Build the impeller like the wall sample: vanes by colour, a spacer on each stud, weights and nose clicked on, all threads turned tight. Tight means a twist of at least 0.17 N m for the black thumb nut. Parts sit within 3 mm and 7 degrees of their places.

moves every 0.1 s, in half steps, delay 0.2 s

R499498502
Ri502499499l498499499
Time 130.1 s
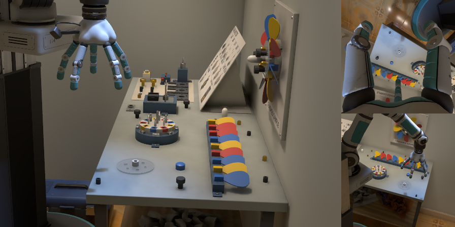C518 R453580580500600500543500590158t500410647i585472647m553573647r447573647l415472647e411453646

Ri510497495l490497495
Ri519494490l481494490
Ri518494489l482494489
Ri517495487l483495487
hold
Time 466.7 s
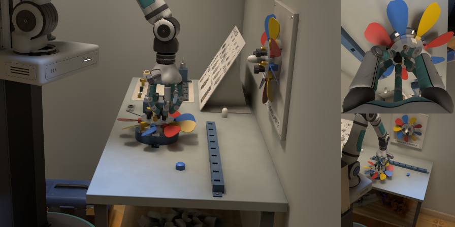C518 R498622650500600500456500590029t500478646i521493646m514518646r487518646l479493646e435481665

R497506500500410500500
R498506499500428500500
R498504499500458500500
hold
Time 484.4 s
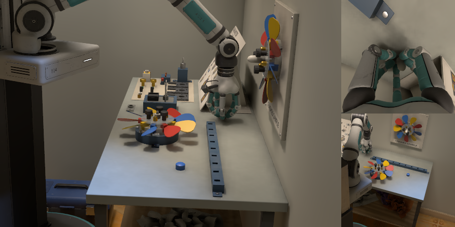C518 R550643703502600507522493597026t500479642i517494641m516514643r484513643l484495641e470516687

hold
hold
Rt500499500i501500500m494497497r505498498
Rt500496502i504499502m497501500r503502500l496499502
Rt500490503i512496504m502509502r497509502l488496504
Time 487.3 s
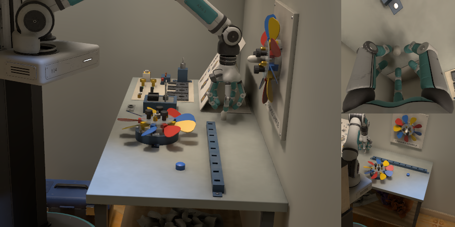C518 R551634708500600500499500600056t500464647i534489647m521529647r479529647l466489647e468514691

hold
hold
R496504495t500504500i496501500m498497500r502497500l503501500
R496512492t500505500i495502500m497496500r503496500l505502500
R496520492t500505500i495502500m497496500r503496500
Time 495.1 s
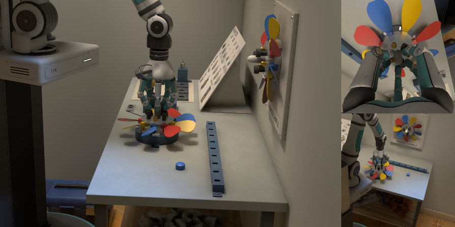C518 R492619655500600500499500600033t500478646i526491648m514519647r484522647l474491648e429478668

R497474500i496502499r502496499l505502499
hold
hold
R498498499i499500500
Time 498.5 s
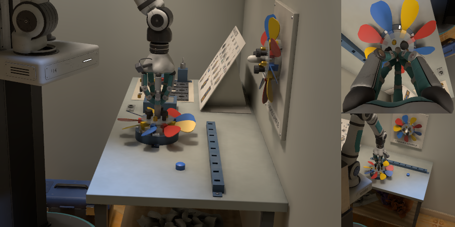C518 R492612655500600500499500600036t500471647i525492647m513519648r485520647l475493649e425476669

R468416506r497504500l496498498
R450414510i501499500l499499499
R446428510m502501500l500499500
R457452508t500501500
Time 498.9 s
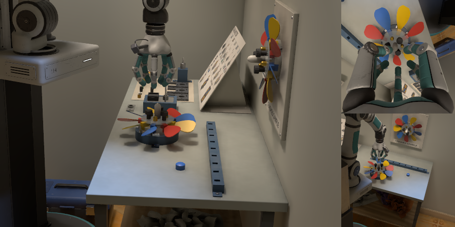C518 R486597656500600500499500600049t500466646i532490646m518526647r481526647l468491647e408471672

R475476504m501500500
R490496500
R496506499
R498506499
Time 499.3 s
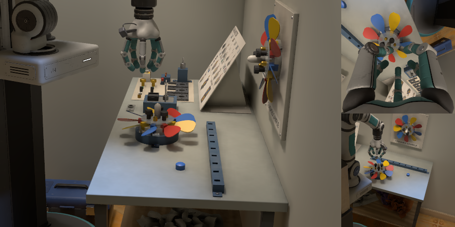C518 R480590658500600500499500600050t500467646i532489646m519527647r481527647l468490647e398470674

hold
hold
hold
hold
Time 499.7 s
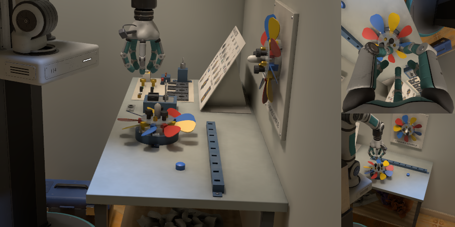C518 R480591658500600500499500600050t500467646i532489646m519527647r481527647l468490647e399470674

hold
hold
hold
hold
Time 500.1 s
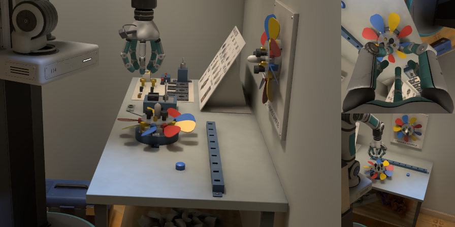C518 R480591658500600500499500600050t500467646i532489646m519527647r481527647l468490647e399470674

hold
hold
hold
hold
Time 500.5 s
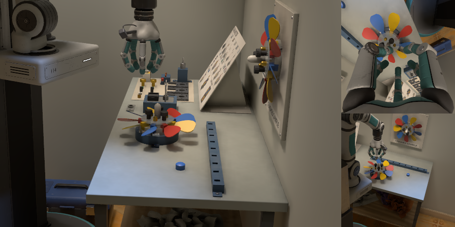C518 R480591658500600500499500600050t500467646i532489646m519527647r481527647l468490647e399470674

done
